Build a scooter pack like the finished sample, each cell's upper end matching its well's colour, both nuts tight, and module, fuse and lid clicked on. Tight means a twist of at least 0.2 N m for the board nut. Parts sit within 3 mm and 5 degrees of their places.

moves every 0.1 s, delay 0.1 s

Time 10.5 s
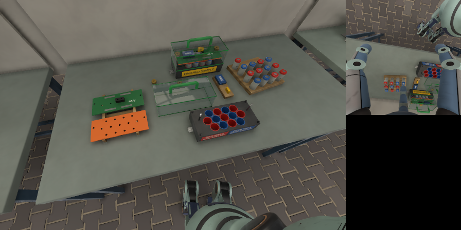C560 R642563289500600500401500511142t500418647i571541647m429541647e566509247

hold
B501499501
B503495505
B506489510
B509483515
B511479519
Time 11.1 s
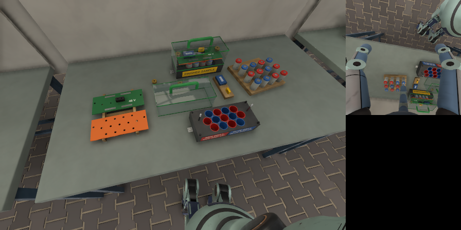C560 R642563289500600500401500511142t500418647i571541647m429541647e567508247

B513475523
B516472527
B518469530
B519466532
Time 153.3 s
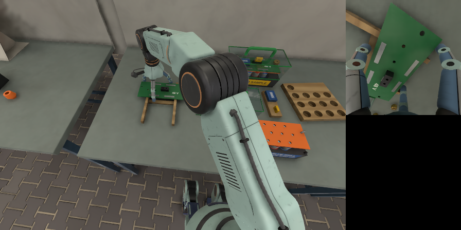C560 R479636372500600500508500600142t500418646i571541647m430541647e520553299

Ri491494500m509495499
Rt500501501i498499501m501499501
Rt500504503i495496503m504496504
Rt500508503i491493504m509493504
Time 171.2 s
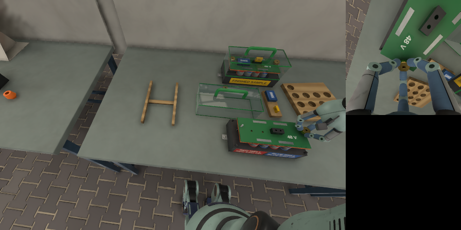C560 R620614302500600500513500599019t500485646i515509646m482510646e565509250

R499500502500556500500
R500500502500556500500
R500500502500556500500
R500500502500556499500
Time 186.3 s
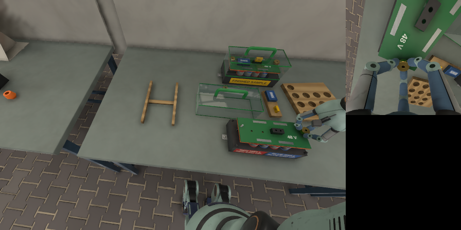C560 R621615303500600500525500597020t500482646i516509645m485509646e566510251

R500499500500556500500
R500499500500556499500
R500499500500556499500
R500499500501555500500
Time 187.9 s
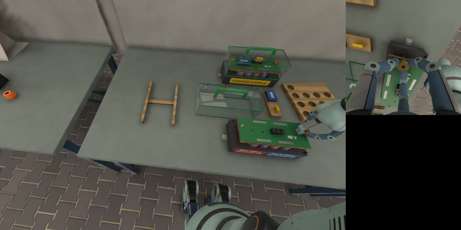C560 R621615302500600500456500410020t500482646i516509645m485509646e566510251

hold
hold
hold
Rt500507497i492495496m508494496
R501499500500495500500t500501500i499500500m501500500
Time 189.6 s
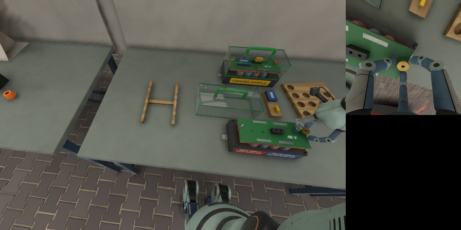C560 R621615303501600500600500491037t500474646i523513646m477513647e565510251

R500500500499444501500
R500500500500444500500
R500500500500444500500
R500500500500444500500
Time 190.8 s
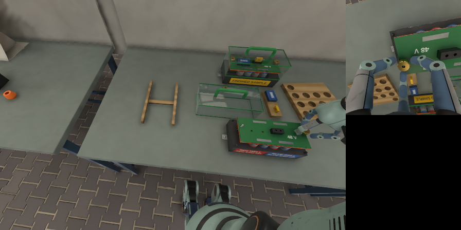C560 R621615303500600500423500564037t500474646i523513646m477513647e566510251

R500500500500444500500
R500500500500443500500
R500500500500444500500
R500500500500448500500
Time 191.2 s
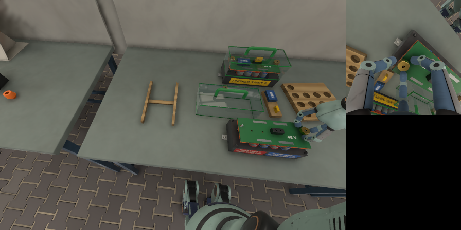C560 R621615303500600500401500485037t500474646i523513646m477513647e566510251

R500500500500468500500
R500500500500489500500
hold
R500500500500500500500
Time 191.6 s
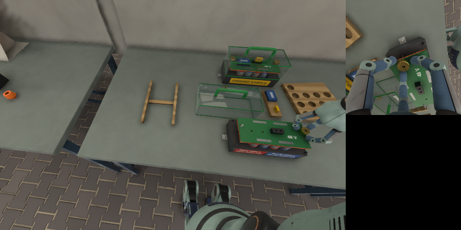C560 R621615303500600500414500448037t500474646i523513646m477513647e566510251

Rt500504500i496498500m504498500
hold
R500500500500501500500t500504500i496498500m504498500
Rt500504500i496498500m504498500
R500500500500502500500t500504500i496498500m504498500
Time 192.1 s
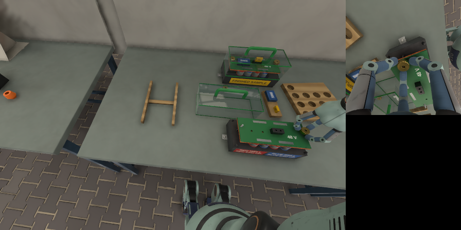C560 R621615303500600500414500449028t500478646i519511646m481511647e566510251

Rt500504500i496498500m504498500
R500500500500501500500t500499500i496497500m501500500
R500500500500501500500t500503499i497498499m504498498
R500500500500505500500t500509496i490494494m511493494
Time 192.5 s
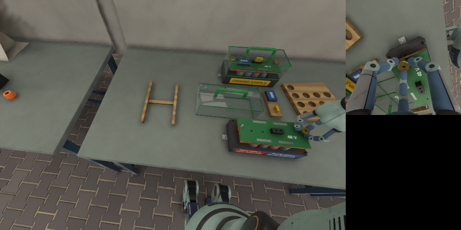C560 R621615303500600500413500451024t500480647i516510647m483510647e566510251

R500500500500524500500t500512495i487493492m514491492
R500500500500544500500
R500500500500554500500
R500500500500556500500t500511495i485493493m514490492
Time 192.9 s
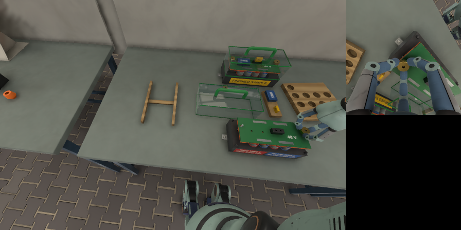C560 R621615303500600500400500494020t500482646i516508646m484510646e566510251

R500499500500555500500t500513494i483493491m516489491
R500499500500556500500t500514493i482492490m518488489
R500500500500556500500
R500500500500556500500
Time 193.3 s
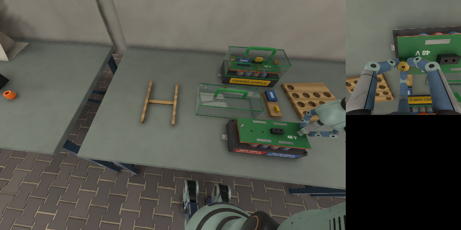C560 R621615302500600500428500570020t500482646i516508646m485510646e566510251

R501499501500556500500i481492490
R501499501500555500500
R501499500500556499500i481493490m517487490
R501499500500556499500
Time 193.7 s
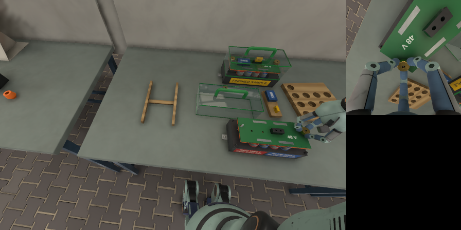C560 R621615303500600500504500600020t500482646i516508646m485510646e566510251

R501500500500556500500
R501500500500556500500
R501499500500556500500
R501499500500555500500
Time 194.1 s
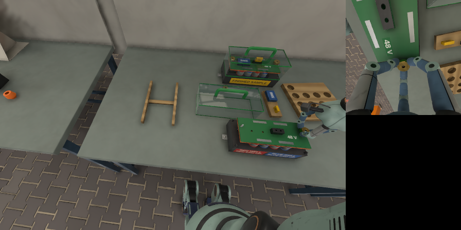C560 R621615303500600500577500563020t500482646i516508646m485510646e566510251

R501500500500555500500i480494490m516487490
R501500500500556499500
R501499499500556499500
R501499499500555500500
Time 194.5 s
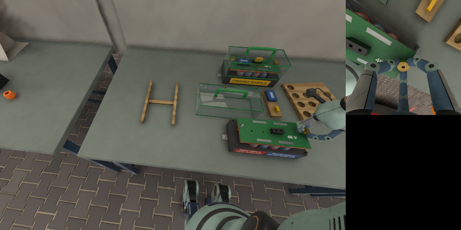C560 R621615303500600500599500485020t500482646i515508646m484509646e566510251

R501500499500555500500
R500500499500556500500
R500499499500556499500
R500499499500556499500
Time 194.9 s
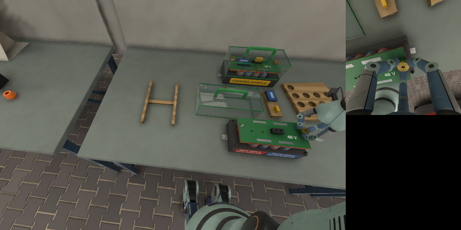C560 R621615303500600500556500417020t500482646i515508646m484509646e566510251

R500500499500556500500
R500500500500555500500
R500499500500555500500
R500499500500552500500
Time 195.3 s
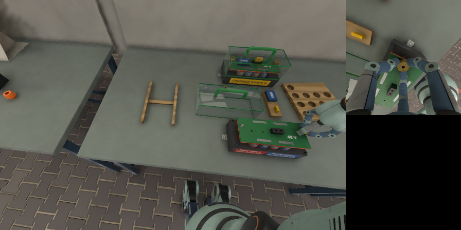C560 R621615303500600500475500403020t500482646i515509646m484509646e566510251

R500500500500533500500
hold
Rt500512495i484495492m515489491
Rt500509496i487497494m512490493
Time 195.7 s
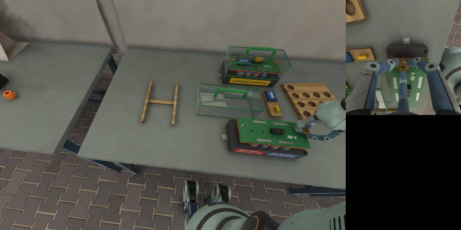C560 R621615303500600500440500420020t500482646i515509646m484509646e566510251

Rt500507497i490498496m510493495
R499499500t500503499i497499499m504498499
Rt500499500i501500500m500501500
R500499500t500497500i503501500m498502500
R500497500t500496499i504502499m496502499
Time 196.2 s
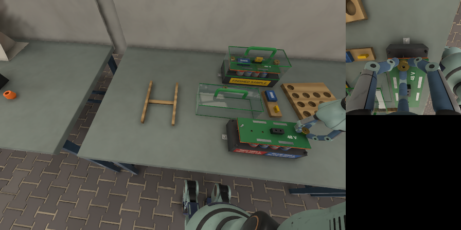C560 R621615303500600500440500420023t500480646i516510647m482509647e566510251

R499489501t500490500i510505500m491506500
R496480503500496500500t500492500i508504500m493505500
R488480509500478500500
R480485516500458500500
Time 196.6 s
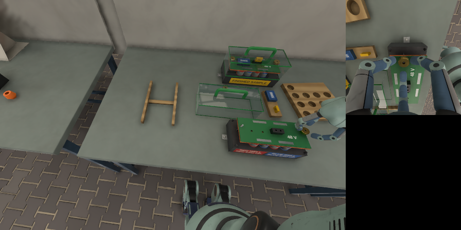C560 R620611303500600500442500419040t500472646i524514646m475514647e564509250

R474492520500449500500
R472496521500449500500
R472496522500448500500
R472496522500448501500
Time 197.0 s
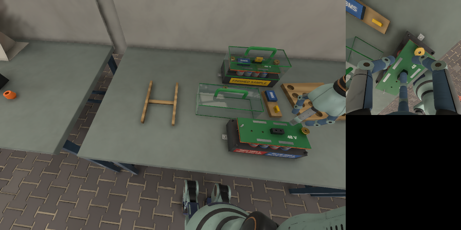C560 R610606311501600500507500400043t500470646i525515646m474515647e561508248

R473497522500449501500
R472498522500448501500
R472497522500448501500
R472497522500448501500
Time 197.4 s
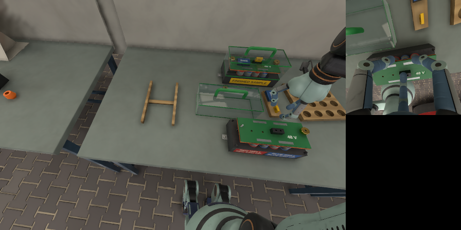C560 R598605320501600500576499434043t500470646i526515646m474515647e560509250

R472497522500448501500
R472497522500448501500
R473497522500449501500
R472497522500449501500
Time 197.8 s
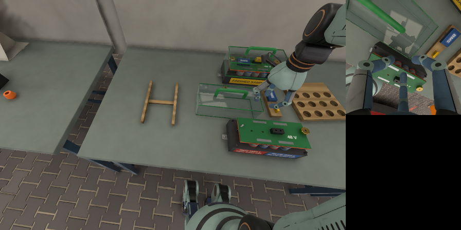C560 R585603330500600500600500507043t500470646i526515646m474515647e559510253

R472497522501449501500
R472497522501448501500
R472498522500448500500
R473499521500451500500
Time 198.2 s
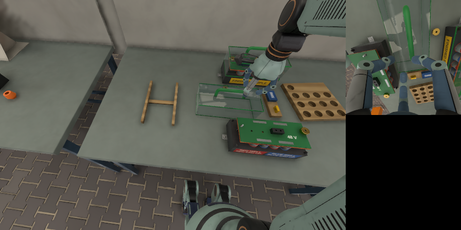C560 R573602339500600500566500575043t500470646i526515646m474515647e559512258

R479505516500463501500
R486510511500477501500
R493509506500489500500
R498503502500496500500
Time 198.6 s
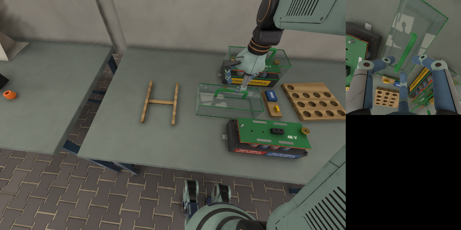C560 R564604347500600500516500599043t500470646i526515646m474515647e557514264

hold
hold
R500512499t500504501i497498501m504497500
R500524499
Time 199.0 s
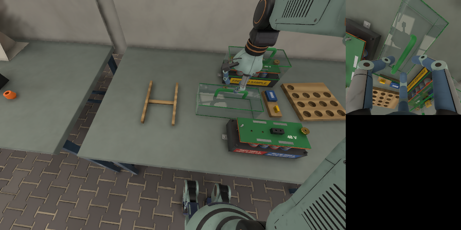C560 R563604347500600500512500599043t500470646i526515646m474515647e557514265

R500525500t500504500i496498500m505497500
R501519500t500506500i495497500m505497500
R500510500i495497500m505497500
R500504500t500505500i495497500m505497500
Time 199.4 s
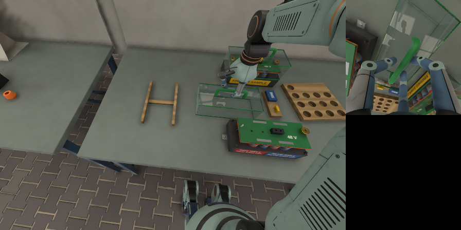C560 R563614347500600500512500599033t500476647i521512647m479512647e557516268

Rt500505500i495497500m505497500
Rt500505500i495497500m505497500
Rt500505500i495497500m505497500
Rt500505500i495497500m505497500
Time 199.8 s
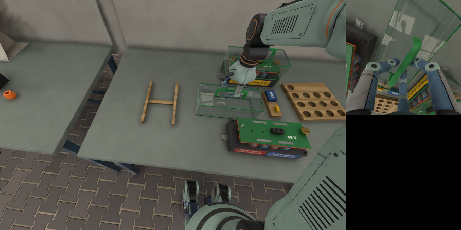C560 R563615347500600500512500599019t500483647i516509647m485508647e558516268

Rt500505500i495497500m505497500
Rt500505500i495497500m505497500
Rt500505500i494497500m505497500
Rt500500499i494497499m506497499
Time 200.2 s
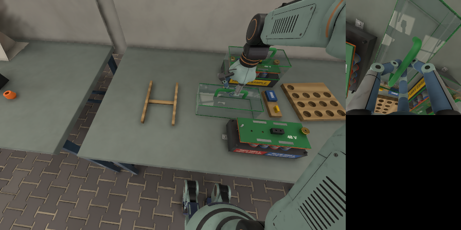C560 R563615347500600500512500599006t500488647i510506647m491505647e558516268

Rt500504498i496498497m504498497
Rt500509495i491495493m510494493
Rt500513493i486492489m515491489
Rt500513493i485491490m516491489
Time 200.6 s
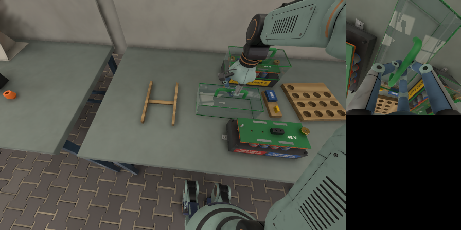C560 R563615347500600500512500599000t500491646i506503646m494503646e558516268

hold
R500496500
R500487500
R500477500
R500464499
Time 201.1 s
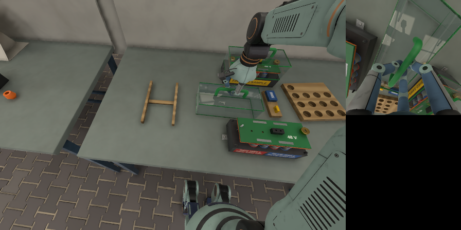C560 R563613347500600500512500599000t500491646i505503645m494503646e557516268

R502452499
R510446495
R521449489
R536463482
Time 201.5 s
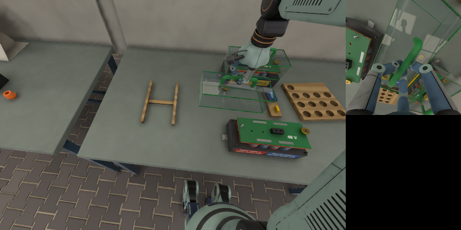C560 R565594346500600500512500599000t500491646i505503645m494503646e557513261

R547478477
R553490474500499500500
R554497473
R554500472
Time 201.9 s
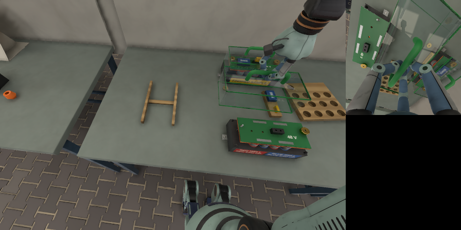C560 R584584337499600501511500599000t500491646i505503645m494503646e559510254

R555500473
R555500473
R555500472
R554500473
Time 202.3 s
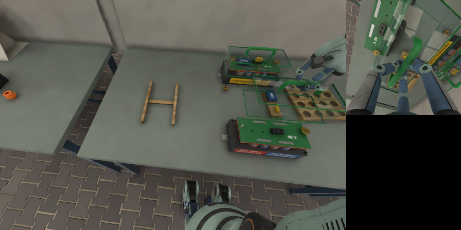C560 R607584325499600501511499599000t500491646i505503645m494503646e562510252

R555500473
R555500473
R555500472
R554499473
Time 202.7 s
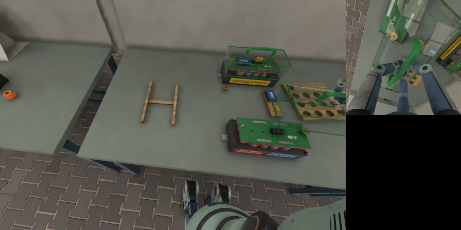C560 R631584314499600501511499599000t500492646i505503645m494503646e569511254

R555500473
R554503473
R553508474
R545522478
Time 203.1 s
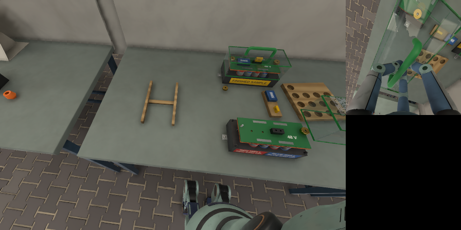C560 R655584302499600501511499599000t500492646i505503645m494503646e582515256

R535536483
R520544490
R508545496
R501537499
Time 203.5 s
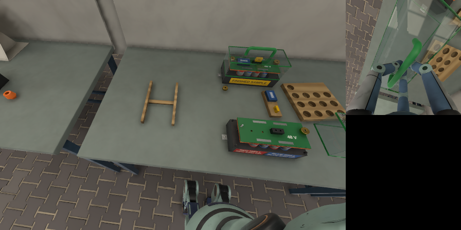C560 R671598294499600501511499599000t500492646i505503645m494503646e593521257

R499526500
R499513500500499500500
hold
hold
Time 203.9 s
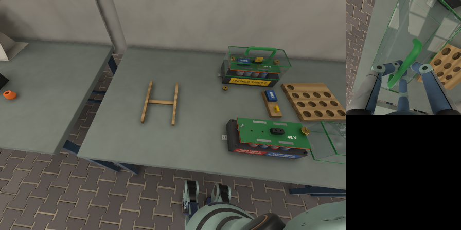C560 R671611294500600500510500599000t500492646i505503645m494503646e596523259

hold
hold
R500503500
R500508500
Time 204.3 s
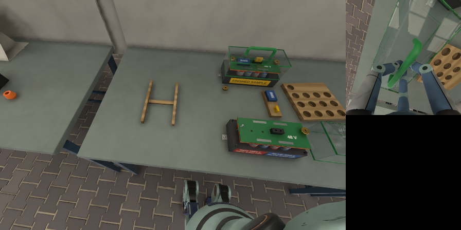C560 R671611294500600500510500599000t500492646i505503645m494503646e596523259

R500510500
R500509500
R500509500
R499508500
